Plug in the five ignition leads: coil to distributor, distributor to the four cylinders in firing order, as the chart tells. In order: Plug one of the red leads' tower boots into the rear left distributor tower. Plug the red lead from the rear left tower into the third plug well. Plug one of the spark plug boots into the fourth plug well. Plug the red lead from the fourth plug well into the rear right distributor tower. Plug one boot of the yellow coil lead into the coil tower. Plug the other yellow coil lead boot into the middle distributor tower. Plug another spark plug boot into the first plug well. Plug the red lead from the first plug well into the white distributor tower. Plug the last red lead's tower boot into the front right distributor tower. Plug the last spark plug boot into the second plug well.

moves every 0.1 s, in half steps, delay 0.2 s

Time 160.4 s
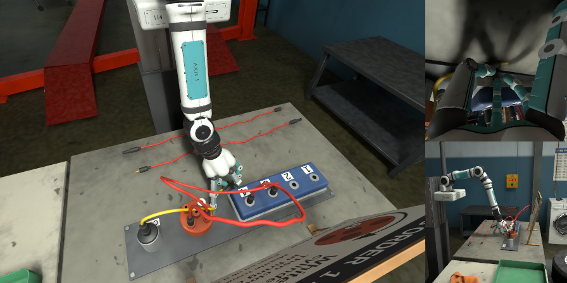C548 R517647342539591485591459490020t500487642i612464630m512517647r491517646l389464631e481497389

Rt500496506m497495500r500495501
R498510501t500495506m497495500r500495501
Rt500495506m497495500r501495500
Rt500496505m496495499r503495499
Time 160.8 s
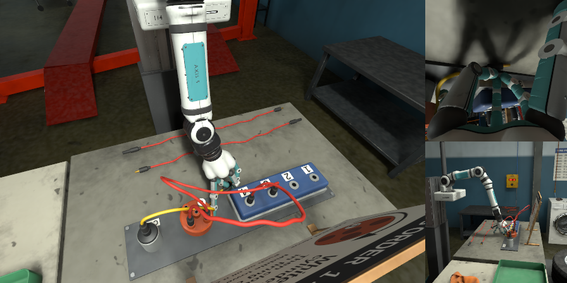C548 R516648341539591486591460489008t500493641i612464630m509513647r493512647l389466632e481497388

Rt500496505m496495499r504495499
Rt500501502m496495499r504495501
Rt500504501m495495502r505495502
Rt500505500m494495501r505494500
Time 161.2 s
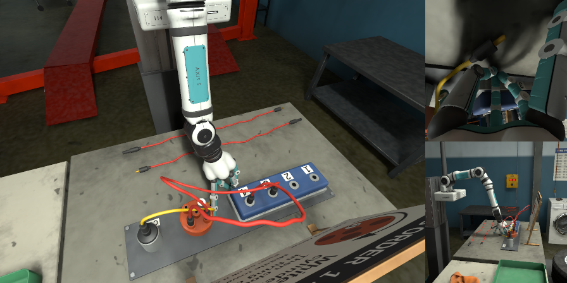C548 R517649341539591487591460489003t500490646i613464630m507508647r494507647l389466632e481498388

Rt500506499m493494498r505495498
Rt500508500m492494497
Rt500508498l498498498
Rt500516490i498500502m487487492r511488492l500499500
